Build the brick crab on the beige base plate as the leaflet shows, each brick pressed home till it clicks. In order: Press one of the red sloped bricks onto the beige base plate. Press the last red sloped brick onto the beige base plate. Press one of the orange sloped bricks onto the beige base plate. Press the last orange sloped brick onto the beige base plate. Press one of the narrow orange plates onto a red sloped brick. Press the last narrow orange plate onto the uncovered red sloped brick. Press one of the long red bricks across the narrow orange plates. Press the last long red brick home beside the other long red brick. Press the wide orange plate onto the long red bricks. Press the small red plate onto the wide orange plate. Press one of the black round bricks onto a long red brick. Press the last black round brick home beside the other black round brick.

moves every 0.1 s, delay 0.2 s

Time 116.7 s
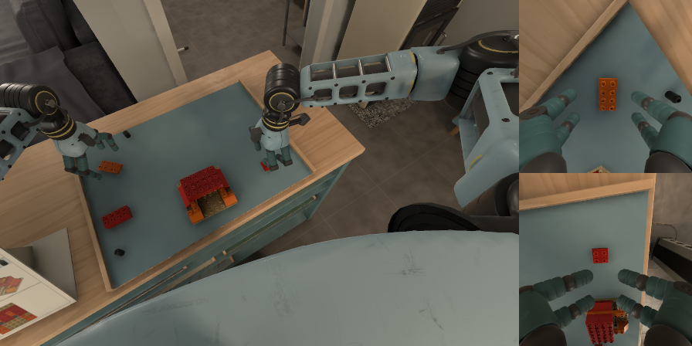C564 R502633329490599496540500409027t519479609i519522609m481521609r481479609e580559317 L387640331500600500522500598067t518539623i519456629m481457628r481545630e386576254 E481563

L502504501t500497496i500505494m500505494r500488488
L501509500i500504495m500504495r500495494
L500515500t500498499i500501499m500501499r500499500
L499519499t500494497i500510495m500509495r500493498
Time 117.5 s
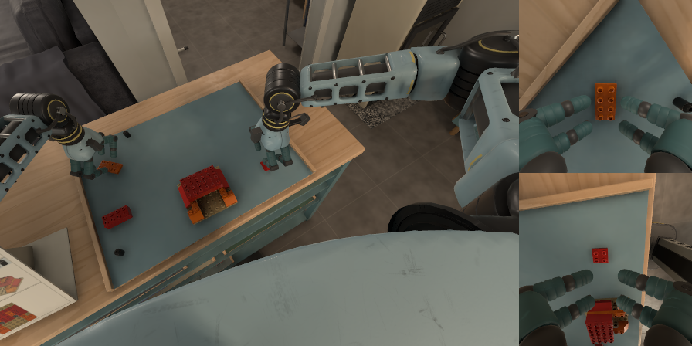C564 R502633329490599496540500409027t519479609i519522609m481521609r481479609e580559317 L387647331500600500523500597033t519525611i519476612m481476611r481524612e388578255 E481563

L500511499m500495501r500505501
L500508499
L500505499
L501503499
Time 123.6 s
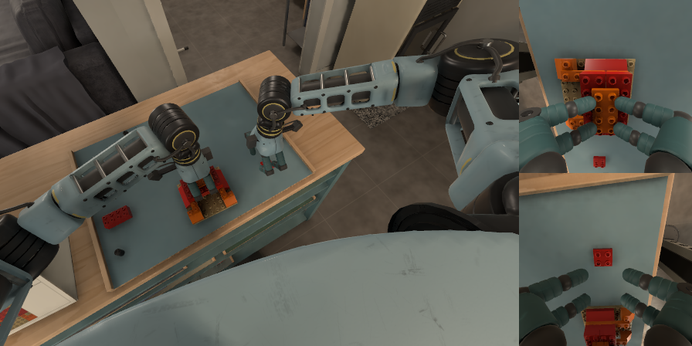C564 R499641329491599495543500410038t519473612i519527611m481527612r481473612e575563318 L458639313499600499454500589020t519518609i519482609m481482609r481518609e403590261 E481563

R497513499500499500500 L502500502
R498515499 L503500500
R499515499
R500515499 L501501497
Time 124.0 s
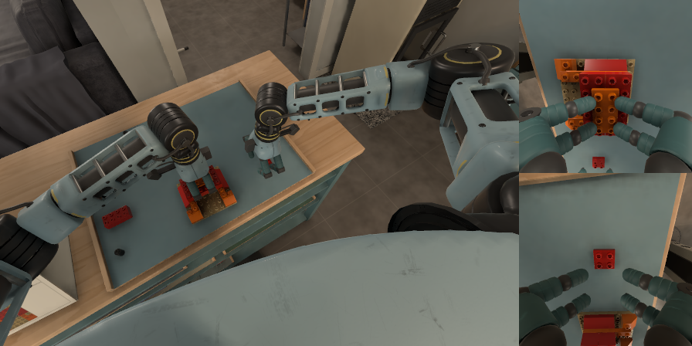C564 R498645329491599496544500410038t519473612i519527611m481527612r481473612e574565318 L457639314499600499454501589020t519518609i519482609m481482609r481518609e403590261 E481563

R500513499 L499505497
R500511499 L499509498
R500508499 L499513498
R500506499 L499516498
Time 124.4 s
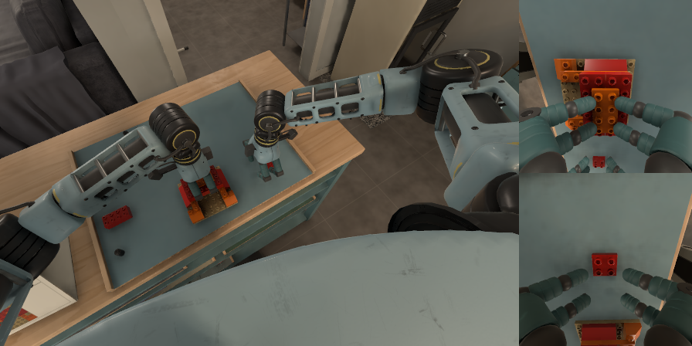C564 R497650329491599495544500410038t519473612i519527611m481527612r481473612e572567318 L458639313499600499454500589020t519518609i519482609m481482609r481518609e403590261 E481563

L499516498
L499512498
L499506498
L499499498
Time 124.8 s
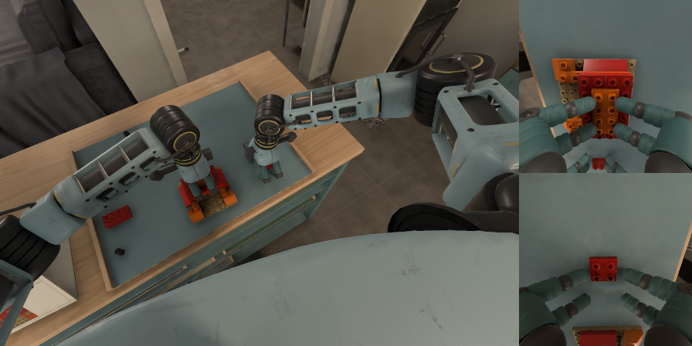C564 R497653330491599495544500410038t519473612i519527611m481527612r481473612e571568319 L458641314499600500454500589020t519518608i519481608m481482607r481518607e403590262 E481563

L499498498
L499498498
hold
hold
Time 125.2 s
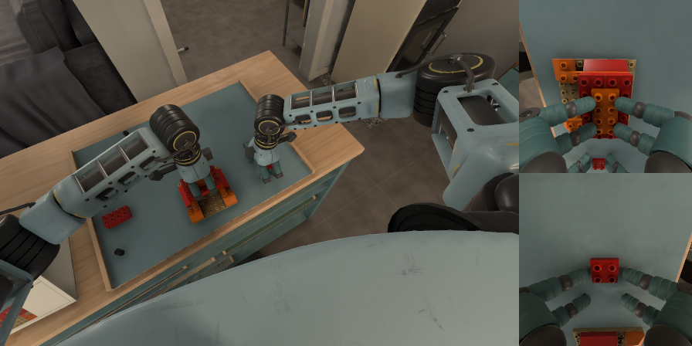C564 R497653330491599495544500410038t519473611i519527611m481527612r481473612e571568318 L458640313499600499454500589020t519518608i519481608m481481608r481518608e403590261 E481563

hold
hold
Rt500503498i500497498m500498498r500502498 L500499499t500498499m500504498r500497499
R501500499 L500498499t500499500i500501500m500501500r500499500
Ri500497498m500498498r500502498 Lt500501500i500499500m500499500r500501500
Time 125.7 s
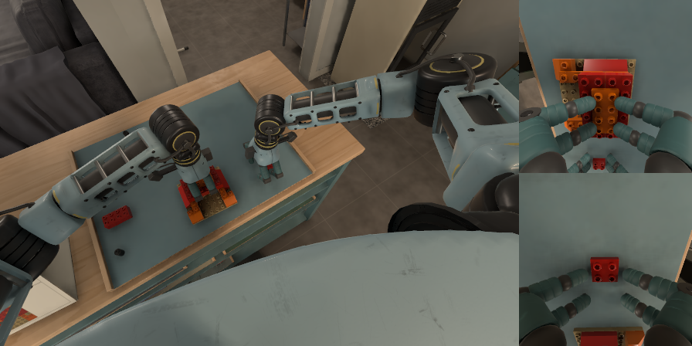C564 R497653329491599495544500410038t519473611i519527611m481527612r481473612e572568318 L458640313499600499454501589020t519518609i519481609m481482609r481518608e403590261 E481563

Rt500503499i500497499m500497499r500503499 Lt500503500i500496500m500496500r500503500
Rt500504499i500496499m500496499r500503499 L500497499t500506500i500494500m500494500r500506500
Rt500505499i500496499m500496499r500503499 L499496500t500509503i500492503m500492503r500508503
Rt500505500i500495500m500494500r500506500 L498493501r500507503
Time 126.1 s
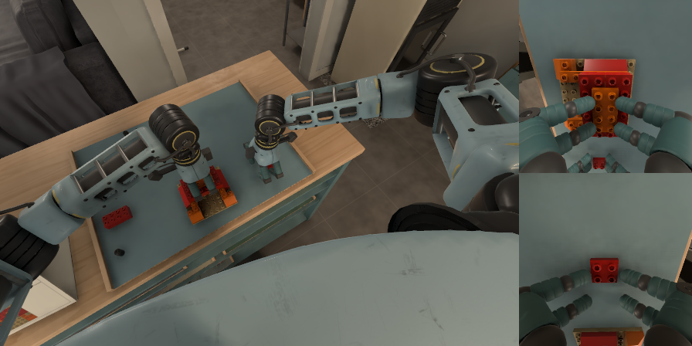C564 R498653329491599495544500410031t519477609i519524609m481524610r481476610e572568318 L458640313499600499454501589023t519519609i519480609m481480609r481519609e403590261 E481563

Rt500505500i500495500m500495500r500505500 L494489503501498499500i500496502m500496502
Rt500505500i500495500m500495500r500505500 L483485510502491498500
Rt500499500i500501500m500495500r500505500 L470483519503483496500
Ri500501500m500495500r500505500 L455486529505473494500
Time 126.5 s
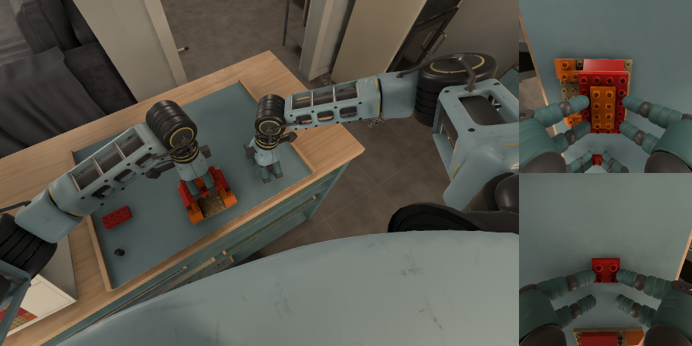C564 R498653329491599495544500410021t519482609i519519609m481519609r481481609e572568318 L457637314499600499453500588038t519527612i519473611m481473611r481526611e403589261 E481563

Rm500495500r500505500 L445491537507467492500
Rm500495500r500505500 L439496540509462492500
Rm500495500r500505500 L437498542510460492500
Rm500495500r500505500 L436499542512460494500
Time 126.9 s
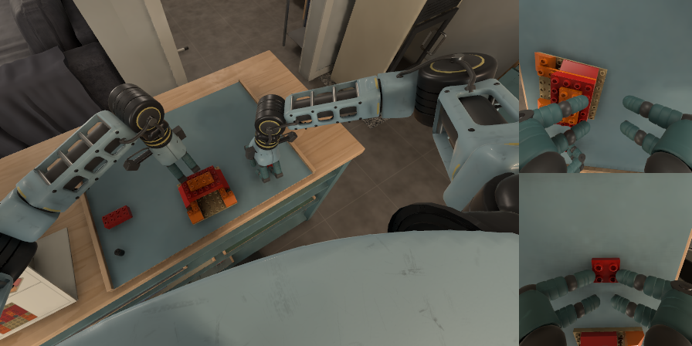C564 R498653329491599495544500410022t519481609i519519609m481513609r481486609e572568318 L443633324506600505430500571038t519527612i519473611m481473611r481527612e398587259 E481563

Rm500495500r500505500 L437500542513460495500
Rm500495500r500505500 L437500542513459497500
Rm500497500 L437500542513459498500
R500498500t500502499i500497499m500498498r500502498 L438500542513459499500
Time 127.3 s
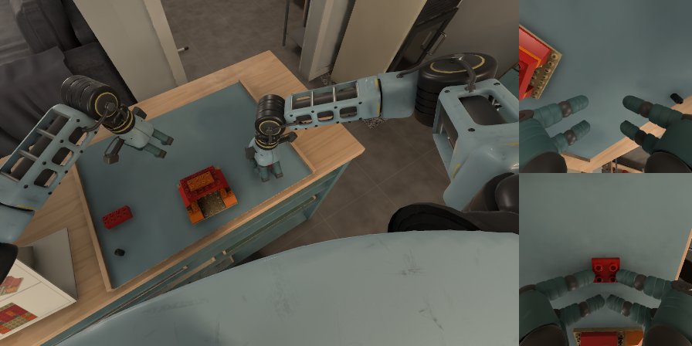C564 R498653329491599495544500410022t519481609i519519609m481508609r481492609e572568318 L423633338508598520406500534038t519527612i519473611m481473611r481527612e394586255 E481563

R500497500t500504499i500495498m500497497r500503497 L439500541513460501500
R500494500 L444501538513463502500
R501492499i500496498 L451502533511467503500
R501488498t500503498i500495498m500497498r500503498 L465506524509475503500
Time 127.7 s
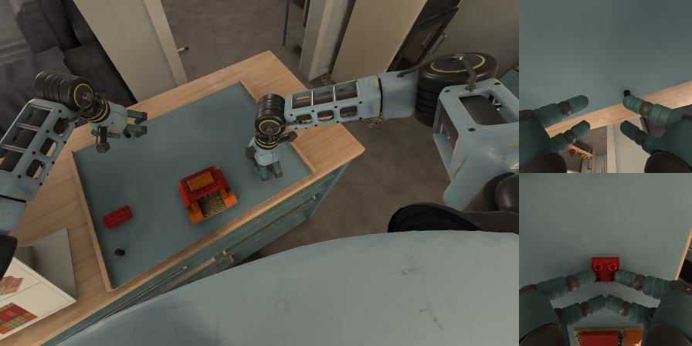C564 R498652330491599495544500410020t519482609i519518609m481506609r481493609e572568318 L403633352497594533401501490038t519527612i519473611m481473611r481527612e395585257 E481563

R500483498500499500500 L478509516507482503500
R495473496500495500500 L489508508504490503500
R488463492500489500500 L497505503
R477460486500478500500e483484509 L499501500501498501500
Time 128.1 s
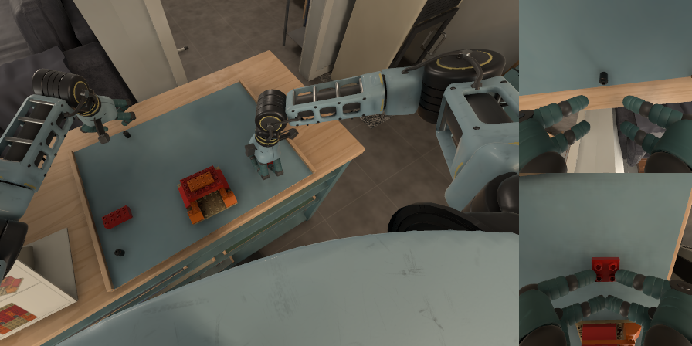C564 R498648329491599495545500410020t519482609i519518609m481506608r481494608e573566318 L391635361485591539407501463038t519527612i519473611m481473611r481527612e398583262 E481563

R467462480500466500500e470484512
R461470477500458500500
R460479477500453500500
R462486478500452500500
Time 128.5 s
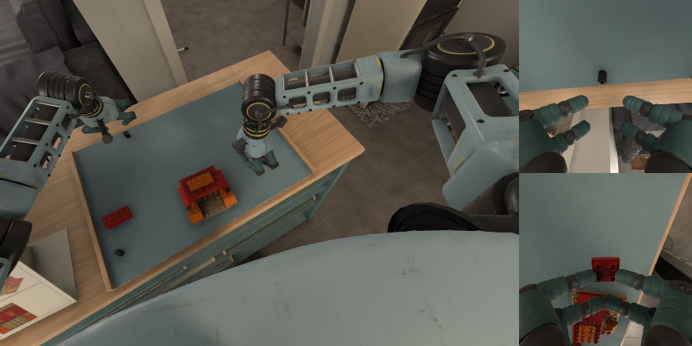C564 R490636325492599494566500425020t519482609i519518609m481506608r481494608e569562320 L391636361483590540408500460038t519527612i519473611m481473611r481527612e399584262 E481563

R464490478500452500500
R465493478500452500500
R465495478500452500500
R465497478500452500500
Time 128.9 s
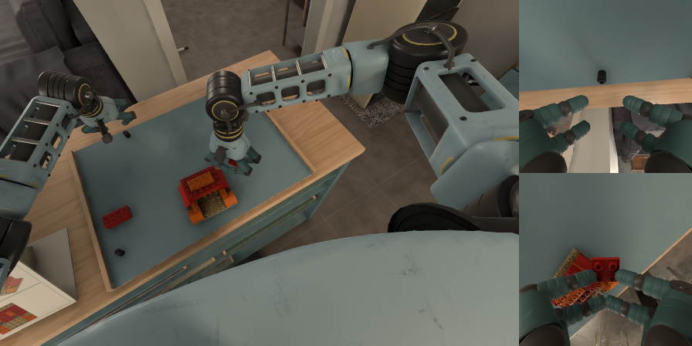C564 R478631318497599490595500468020t519482609i519518609m481506608r481494608e556560323 L391636361483590540408500460038t519527612i519473611m481473611r481527612e399584262 E481563

R465498479500453501500
R468499480500458501500
R472501482500465501500
R481506487500476501500
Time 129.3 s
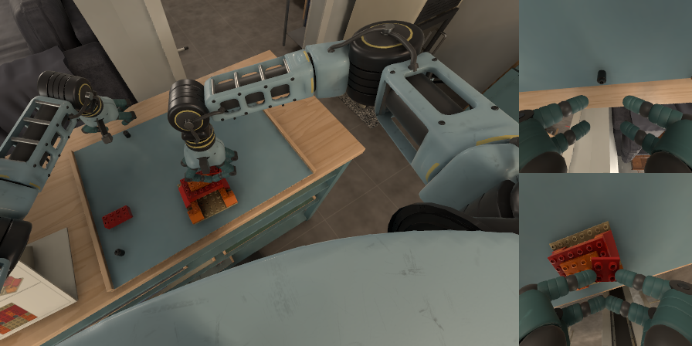C564 R467630312503599490598500521020t519482609i519518609m481506608r481494608e542560323 L391636361483590540408500460038t519527612i519473611m481473611r481527612e399584262 E481563

R489510492
L502499499
hold
R501501499
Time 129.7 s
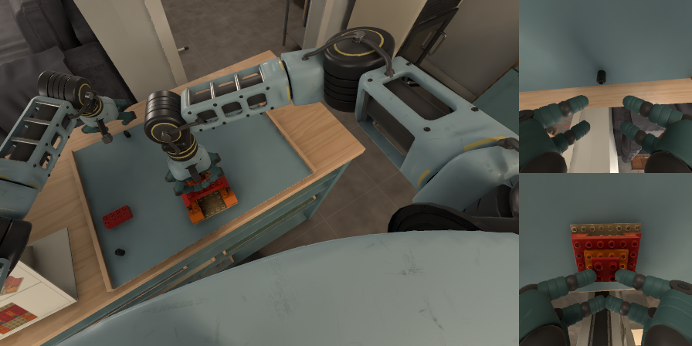C564 R460632308505599491589500546020t519482609i519518609m481506608r481494608e533561321 L391636361483590540408500460038t519527612i519473611m481473611r481527612e399584262 E481563

R501500499500500500500
hold
hold
hold
hold
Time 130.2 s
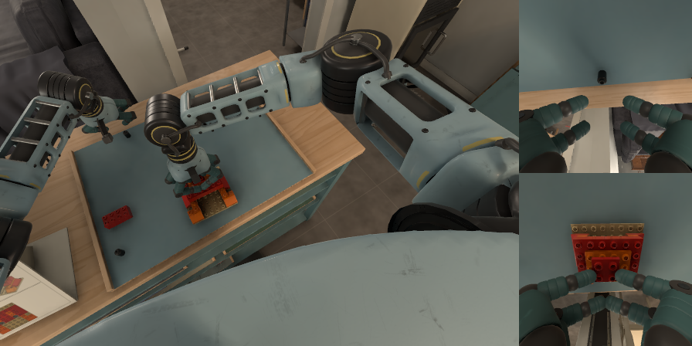C564 R460633308505599491589500546020t519482609i519518609m481506608r481494608e532561320 L391636361483590540408500460038t519527612i519473611m481473611r481527612e399584262 E481563

hold
R502499500 L502499499
hold
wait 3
Lt500502502i500498502m500498502r500502502
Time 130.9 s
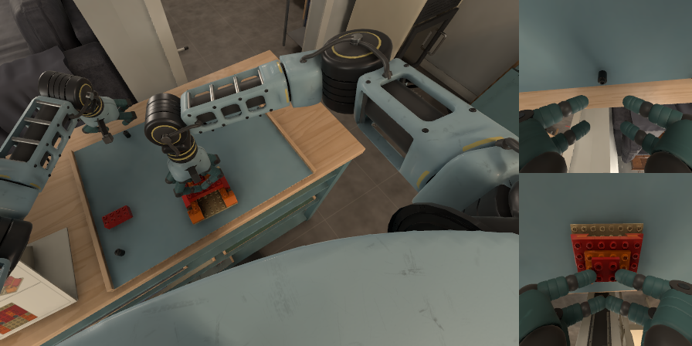C564 R460633308505599491589500546020t519482609i519518609m481506608r481494608e532561320 L391636361483590540408500460038t519527612i519473611m481473611r481527612e399584262 E481563

Lt500510511i500490511m500490511r500511511
Lt500523518i500476519m500476519r500525519
Lt500532517i500467518m500467518r500533518
Lt500526510i500471511m500471511r500529511
Lr500518503
Lt500508500i500491500m500491500r500509500
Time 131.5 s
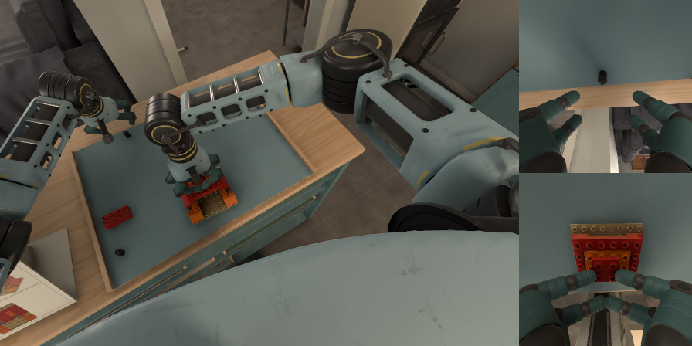C564 R460633308505599491589500546020t519482609i519518609m481506608r481494608e532561320 L391636361483590540408500460079t519548629i519454628m481454628r481547628e399584262 E481563

hold
hold
R503503500502499499500 L501500500t500489500i500511500m500512500r500489500
R505506500504499499500 L502501500m500512500
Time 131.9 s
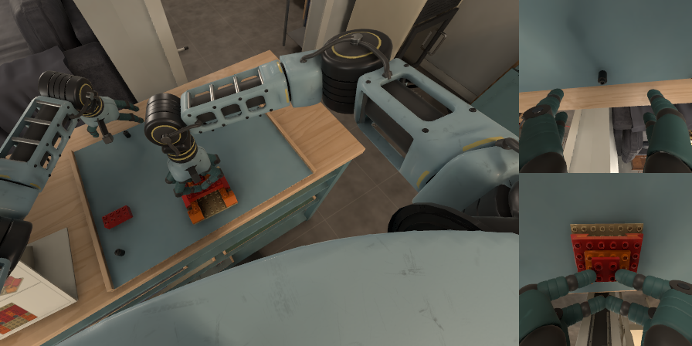C564 R460633308505599491589500546020t519482609i519518609m481506608r481494608e532561320 L391636361483590540408500460112t519566631i519434631m481435631r481566631e399584262 E481563

R505509500 L502502501t500490499i500511499r500489499
R503509500t500502499i500494496 Lt500491499i500510499m500510499r500491499
R502507499 L502502500t500490499i500510499m500510499r500490499
R501505499 L502501500t500489500i500512500m500511500r500488500
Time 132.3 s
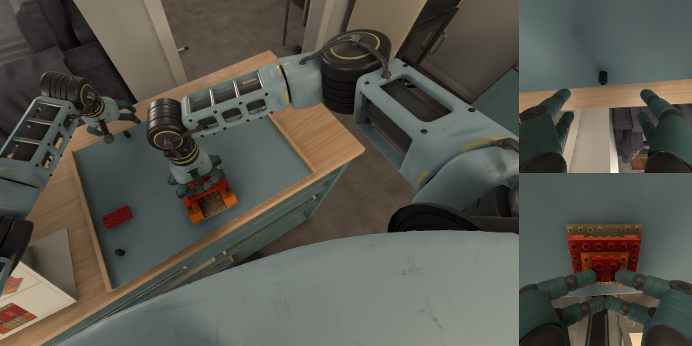C564 R461635308506600494588498547020t519482609i519518609m481506608r481494608e532561320 L391637362483590540408500460093t519555631i519446631m481446631r481555631e400584263 E481563

R502503498 L502502500t500488500i500512500m500512500r500488500
R502501498 L502502500t500488500i500513500m500512500r500488500
R503500499 L502502500t500488500i500512500m500512500r500488500
R503500501 L502502500t500488500i500512500m500512500r500488500
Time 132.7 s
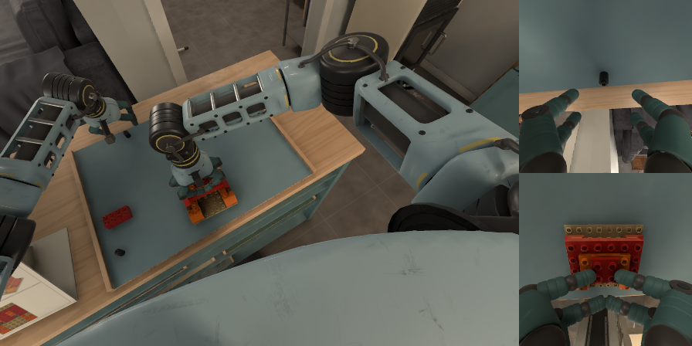C564 R461637308506600494588498547020t519482609i519518608m481506608r481494608e531562320 L392638362483590540408500460067t519541631i519458631m481458631r481542631e400584263 E481563

R501500502 L502502501t500488500i500512500m500512500r500488500
R499500502 Lt500499500i500504500m500504500r500495500
R498500500 L502501501501500501500t500496499i500507499m500507499r500493499
R498500497 L502502500t500496500i500505500m500505500r500495500
